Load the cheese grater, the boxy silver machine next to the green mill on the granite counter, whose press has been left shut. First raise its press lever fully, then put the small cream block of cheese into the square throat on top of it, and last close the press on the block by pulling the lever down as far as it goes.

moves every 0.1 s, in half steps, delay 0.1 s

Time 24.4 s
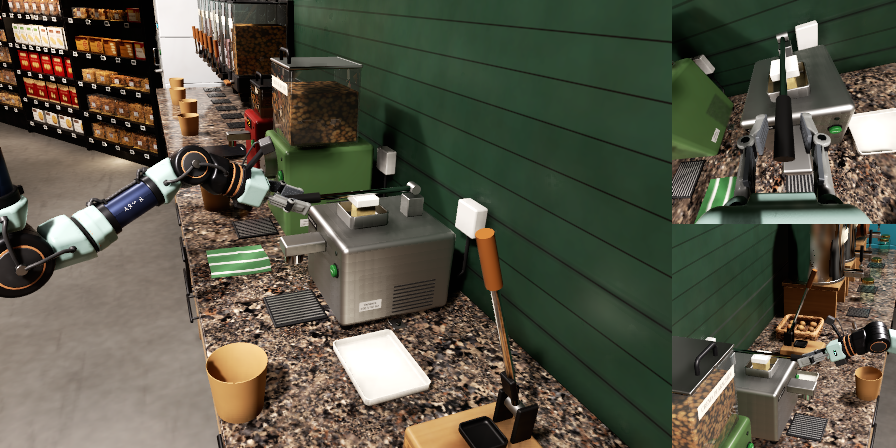C525 R482597483582542539534521408042e383591406

R440474479498498507540
R425466473498498507540
R421464471496498508534
R424466471496498508500
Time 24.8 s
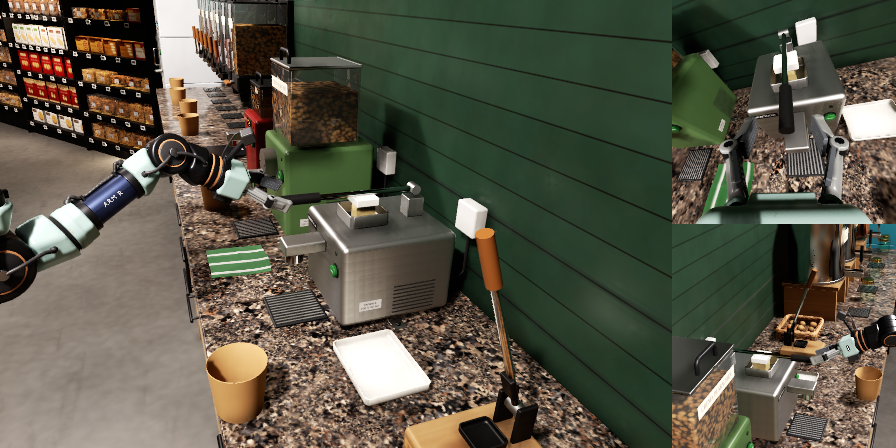C525 R473593479580545540534521408068e378590400

R436470477498498507500
R449476481499500506500
R466484489498500504500
R483494495
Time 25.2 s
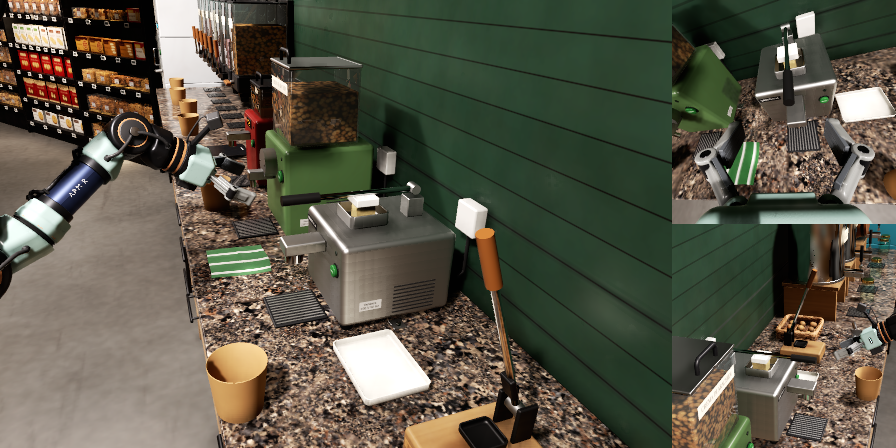C525 R457586473577550540534521408096e374589393

hold
hold
hold
hold
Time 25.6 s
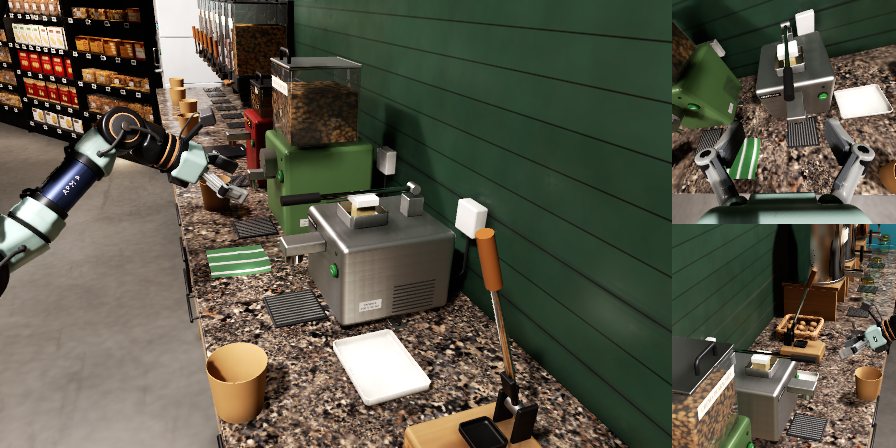C525 R455585473577551539534520408096e374589392

hold
hold
hold
hold
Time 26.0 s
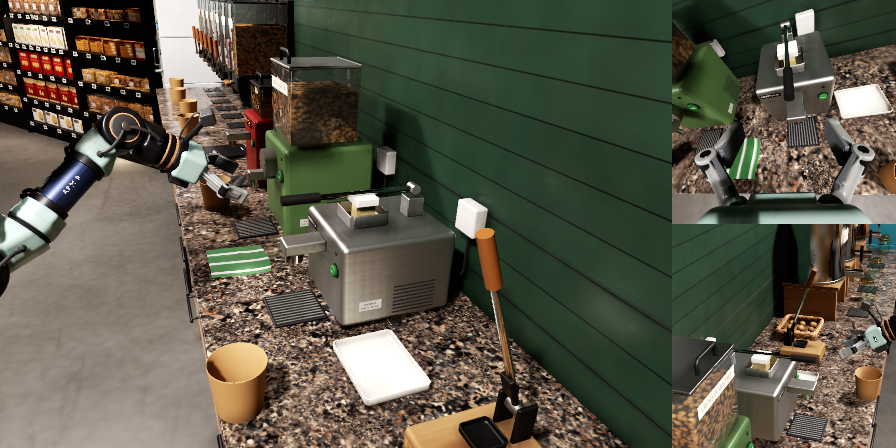C525 R455585473577551539534520408096e374589392

hold
hold
hold
hold
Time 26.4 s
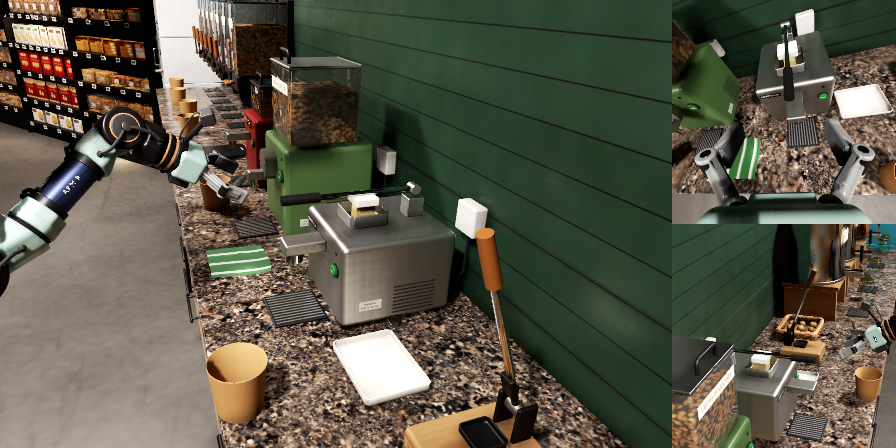C525 R455585473577551539534520408096e374589392

done
